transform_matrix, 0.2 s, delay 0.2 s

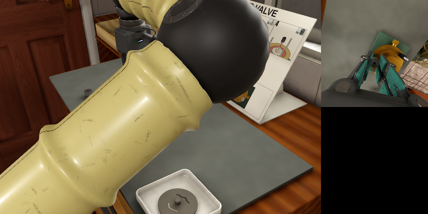R 736 -21 1004, 1 0 -100, -99 17 0, 19. Camera 197 -589 1405, 63 57 -53, 65 -76 -5
matrix: -0.169 -0.986 0.005 0.736 -0.986 0.169 0.002 -0.021 -0.003 -0.005 -1.000 1.004; gripper: 0.019

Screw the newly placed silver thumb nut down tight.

matrix: -0.872 -0.489 0.005 0.735 -0.489 0.872 0.004 -0.021 -0.006 0.001 -1.000 1.004; gripper: 0.011
